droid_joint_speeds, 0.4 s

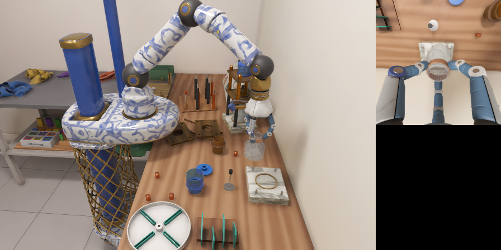R joints -3 38 -37 90 25 56 -101, 542 -208 232, 6 -5 -100, 51 86 -2, 42, tips 0 -30 146, 26 15 146, -24 14 146. Torso joints 587. Base. Camera 368 -997 762, -8 84 -53, 100 9 -1

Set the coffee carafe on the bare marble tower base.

[0.03, 0.04, 0.01, -0.12, 0.00, 0.07, 0.02, 0.81, 0.000, 0.000, 0.000, 0.000, 0.000, 0.000, 0.000, 0.000, 0.000, 0.000, 0.000, 0.000, 0.000]
